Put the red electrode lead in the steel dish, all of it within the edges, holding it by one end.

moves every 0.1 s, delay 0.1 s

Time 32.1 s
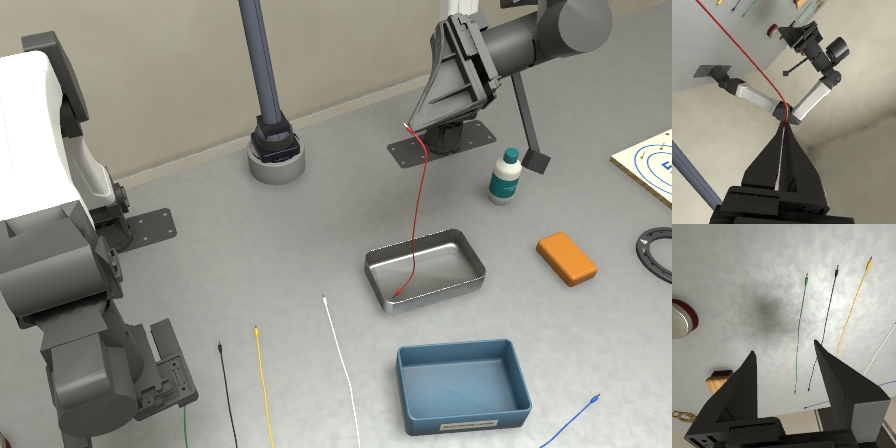C548 R443657330499600503593500538075 L522609380406516469505419441004

L520536485504492496500
L515529488510493494500
L510525493515494493500
L508522496520495493500
L505518498521495492500
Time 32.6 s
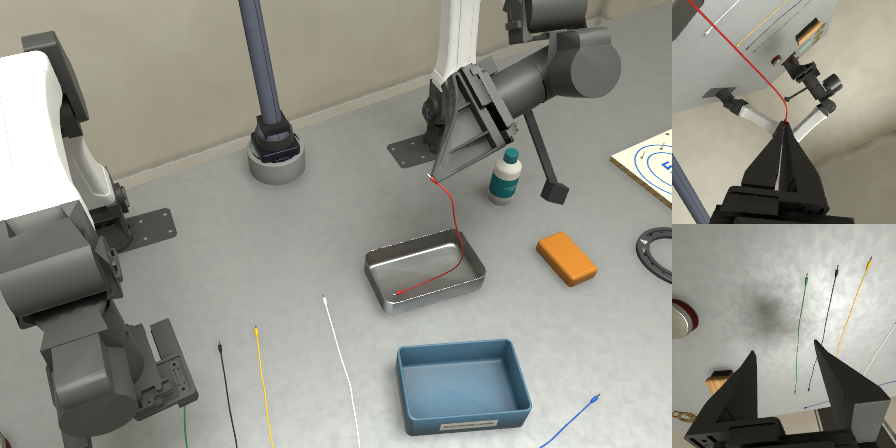C548 R443657330499600503593500538075 L529623375411527462506426433004

L503516498521496492500
L502515499521496492500
L502515498521496492500
L502516498521496492500
L502516499522496492500
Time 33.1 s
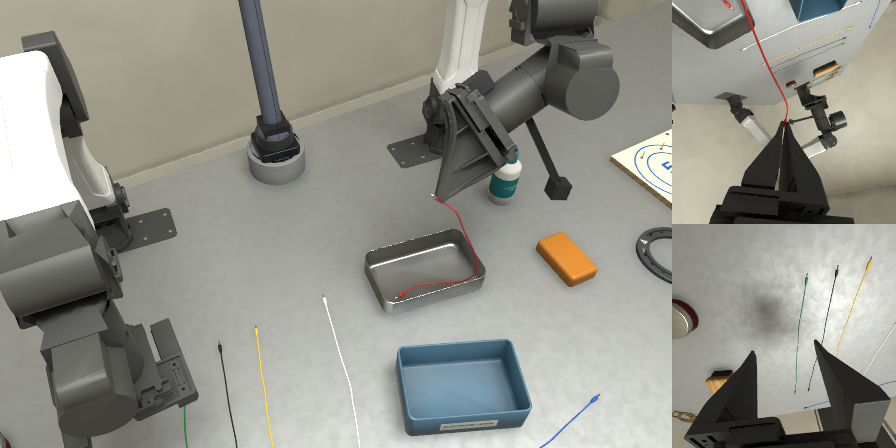C548 R443657330499600503593500538075 L530630374418548469503450414004

L502517500522496492500
L500521501521496491500
L498527502520495490500
L493536504518494488500
L490543506517493486500
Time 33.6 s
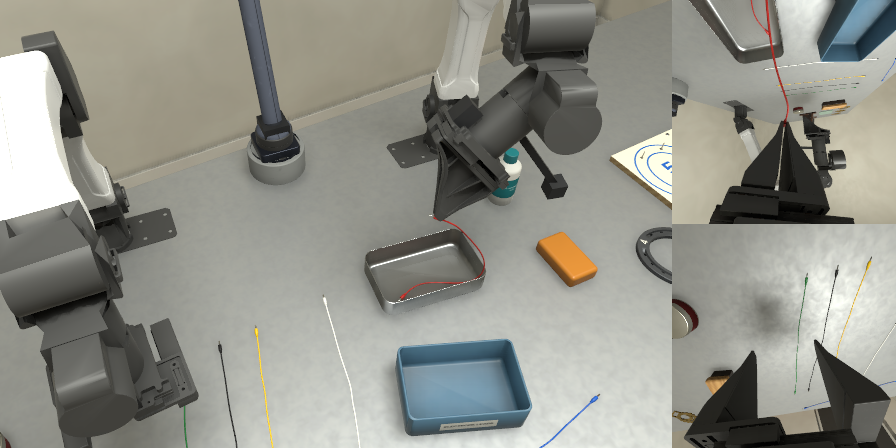C548 R443657330499600503593500538075 L530640375429568482505480402004

L488547507515492485500
L488550508514491485500
L488551507513490484500
L488551506512489484500
L490549507511489485500
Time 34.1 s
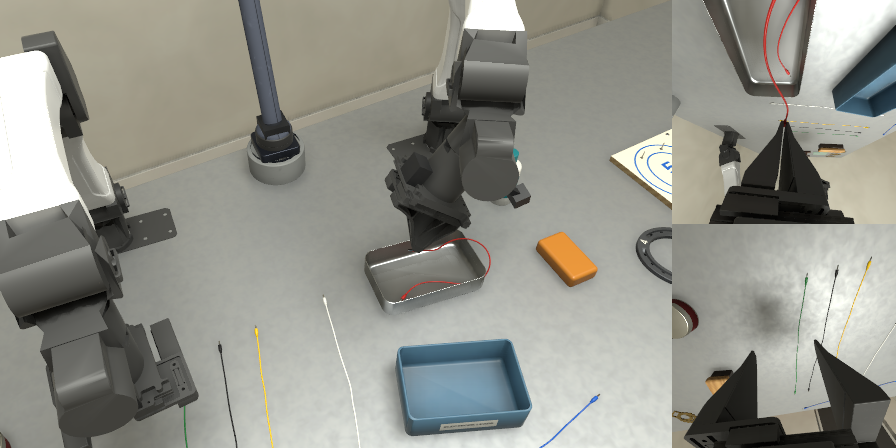C548 R443657330499600503593500538075 L525658377446583489515496401004

L492547508509490487500
L494538508507492491500
L496528506504495494500
L498517504502497497500
hold
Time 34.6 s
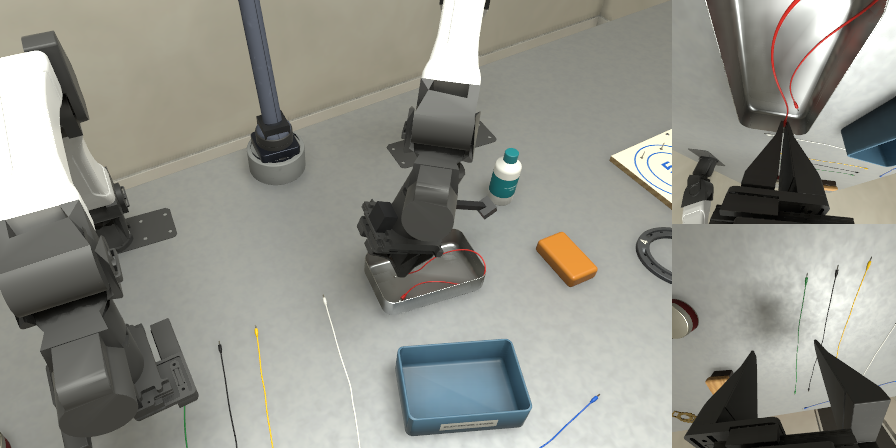C548 R443657330499600503593500538075 L522674380460591492527503404004

hold
L500503501501500499500
hold
hold
hold
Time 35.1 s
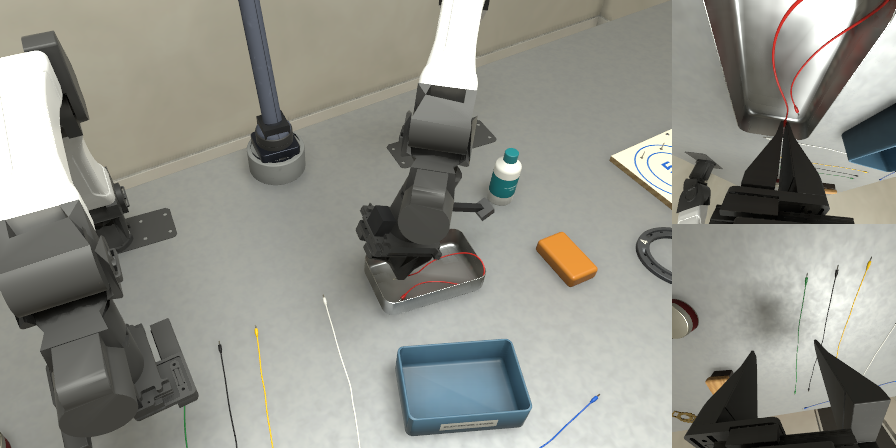C548 R443657330499600503593500538075 L522675380461592492527503404004

L495502502501496499500
L491502502500492499500
L486502503500486499500
L484501504500482499500
L487502504500480500500
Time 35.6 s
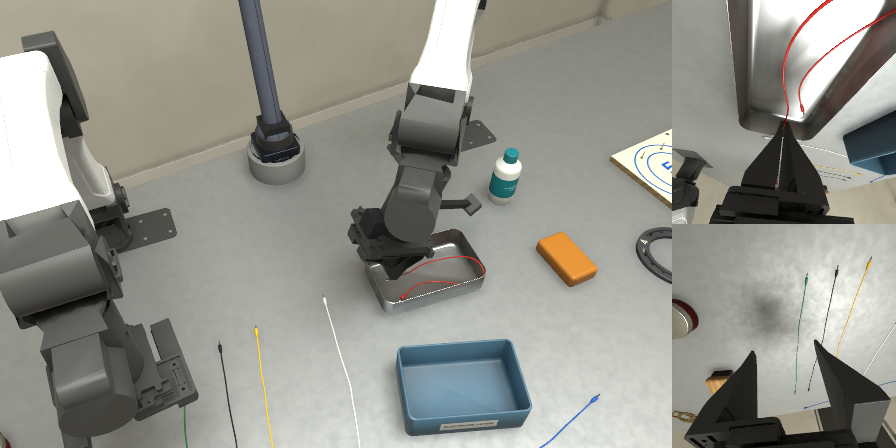C548 R443657330499600503593500537075 L519676381463592487540503408004

L492505504499479500500
L499510505499482500500
L503514505500486499500
L504514505500491499500
L503511505500495500500
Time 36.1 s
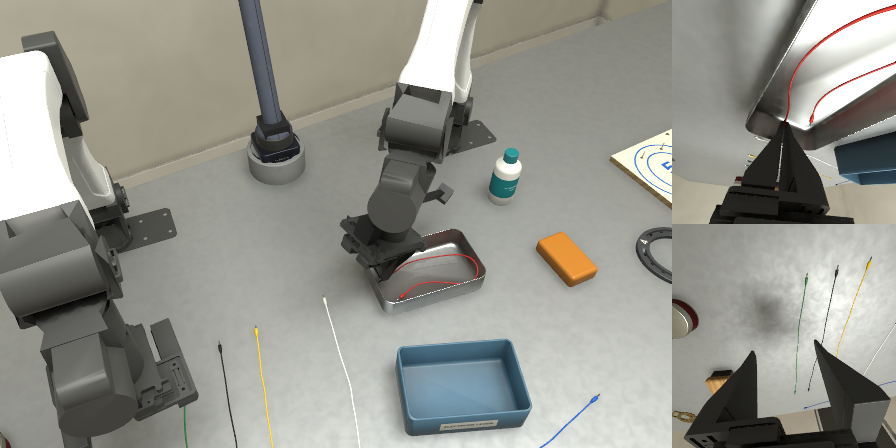C548 R443657330499600503593500538075 L518680382468592479560503420004

L503507503
hold
hold
hold
hold
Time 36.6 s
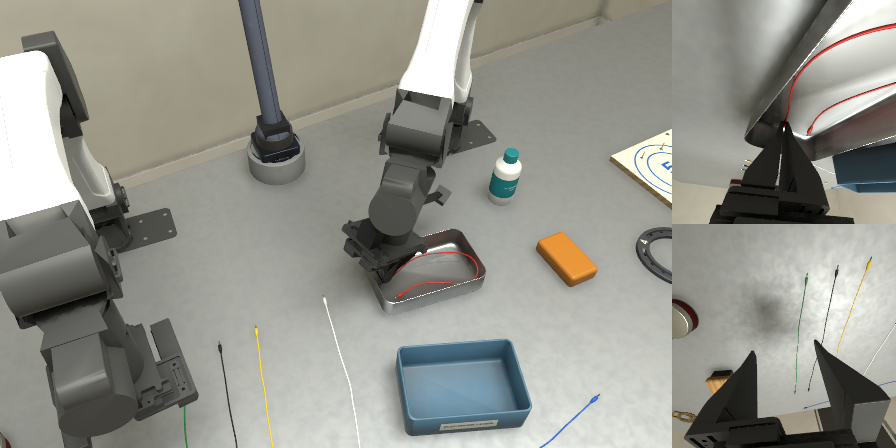C548 R443657330499600503593500538075 L518682383468592479562503422004

hold
L501502500
L501504500499499500510
hold
hold
hold
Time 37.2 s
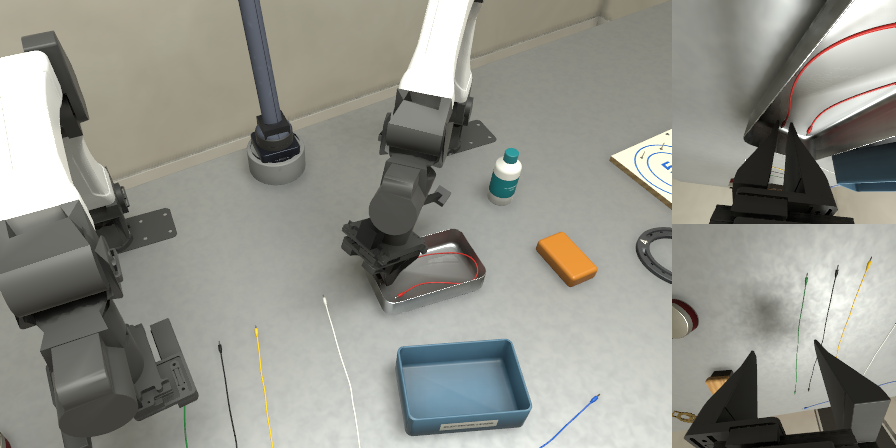C548 R443657330499600503593500538075 L518683383468592478563503422014

L501502502
L502495502
L503484502501499500508
L502469502
L500454499499500500538
